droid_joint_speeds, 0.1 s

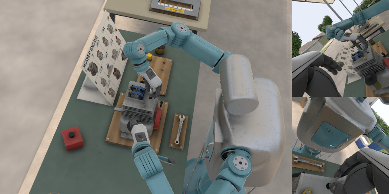R joints 117 24 -82 79 137 -102 -80, 459 -81 1035, 0 0 -100, -83 55 0, 13, tips 16 33 124, 21 60 125, 4 62 125. L joints 106 65 -53 105 123 -73 -20, 479 211 1128, 13 -32 -94, -35 87 -34, 82, tips 15 2 125, 21 -96 126, 4 -96 125. Torso joints 187. Base. Camera 459 779 2169, 1 -59 -81, -99 -14 9

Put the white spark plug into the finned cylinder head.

[-0.07, 0.06, 0.00, 0.12, -0.04, 0.07, 0.01, 1.00, 0.000, 0.000, 0.000, 0.000, 0.000, 0.000, 0.000, 0.000, 0.000, 0.00, -0.01, 0.00, 0.00, -0.01, 0.00, 0.01, 0.14, 0.000, 0.000, 0.000, 0.000, 0.000, 0.000, 0.000, 0.000, 0.000, 0.000, 0.000, 0.000, 0.00]
